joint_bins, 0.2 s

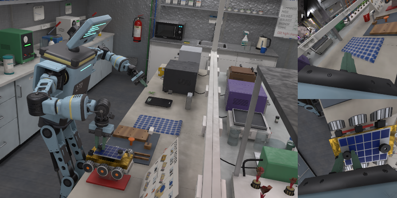R joints 93 77 -77 90 88 -95 -76, 422 -537 186, -2 -1 -100, 100 -2 -2, 24. L joints 105 96 -112 115 165 -18 48, 447 386 211, 73 -61 -31, -63 -43 -64, 0. Torso joints 501. Base. Camera 843 -1728 953, -16 92 -37, 98 20 9

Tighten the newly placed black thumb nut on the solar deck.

124 127 133 128 127 126 213 42 128 128 128 128 128 128 128 0 128 128 128 128
